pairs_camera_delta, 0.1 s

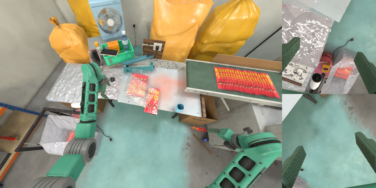R 458 256 563, 8 30 95, 75 61 -26, 95. L -254 -21 718, 4 41 91, 2 91 -41, 104. Base. Camera 761, 0 -44 -90

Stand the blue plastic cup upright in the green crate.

R: position x=-37 y=-40 z=+18 rotation rx=+6.5 ry=+1.9 rz=-6.5 grip=-7 | L: position x=+0 y=+0 z=+0 rotation rx=+0.0 ry=+0.1 rz=+0.0
